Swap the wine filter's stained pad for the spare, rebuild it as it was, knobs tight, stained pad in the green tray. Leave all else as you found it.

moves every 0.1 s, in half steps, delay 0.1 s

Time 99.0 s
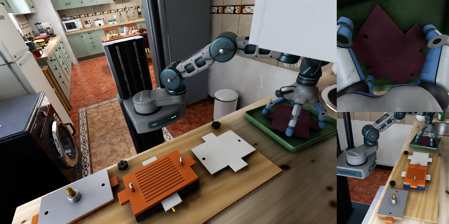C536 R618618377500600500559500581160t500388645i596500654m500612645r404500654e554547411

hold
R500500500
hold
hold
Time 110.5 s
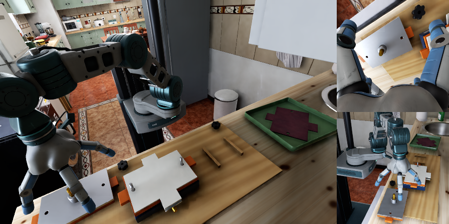C536 R427594312500600501563500422160t500393649i607500649m500607649r393500649e468532370

R474514497500526500500
R493510499
hold
R500500500497500500500
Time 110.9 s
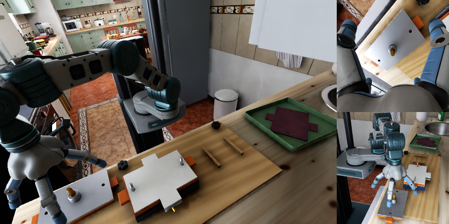C536 R420597311500600501545501411160t500393649i607500649m500607649r393500649e463534368

R500500500
R500500500500500500500
hold
hold
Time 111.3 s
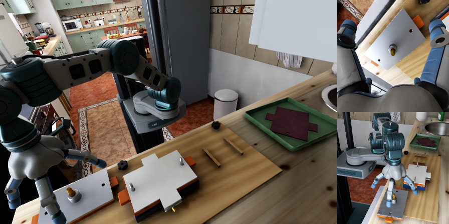C536 R420597311500600500545500411160t500393649i607500649m500607649r393500649e463534368

hold
Rt500502501i502500499m500498501r497500499
Rt500506504i508500496m500494504r496500499
Rt500511507i513500492m500489507r487500493
Rt500511507i514500490m500488507r485500490
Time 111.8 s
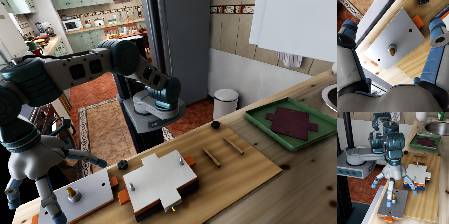C536 R420597311500600500545500411160t500395650i610500648m500605650r391500648e463534368

hold
Rt500504502i505500496
hold
Ri501500499
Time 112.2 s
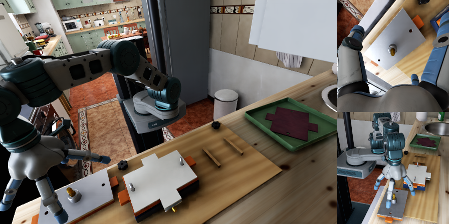C536 R420597311500600500545500411160t500406657i624500638m500594657r376500638e463534368

R500502500t500506500m500493500
R500512500t500512500m500487500
R500526500t500510500m500490500
R500546500t500507502i499500501m500489503r502500502
R500560500t500503500i501500500m500497500r499500500
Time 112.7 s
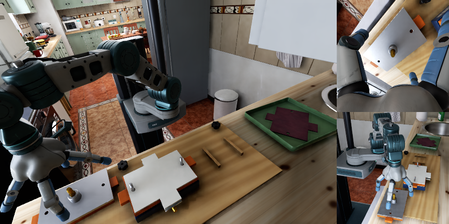C536 R420600311500600500545500411147t500417658i624500638m500583657r376500638e463534368

R500566500t500508501i499500501m500487502r502500502
R500564500t500517501i495500504m500474501r505500504
R500552500t500502500i499500501m500496500r500500499
R500534500500502500500t500493499i502500499m500510498r498500498
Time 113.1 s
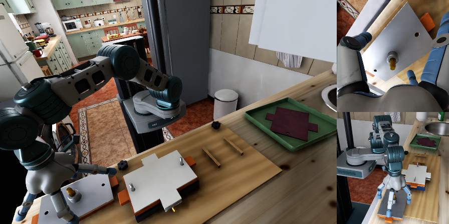C536 R420613311500600500545500411125t500426659i623500639m500570660r378500640e463537367

R500518503t500490498m500515497
R500506500m500510498
Rt500498499m500504499
hold
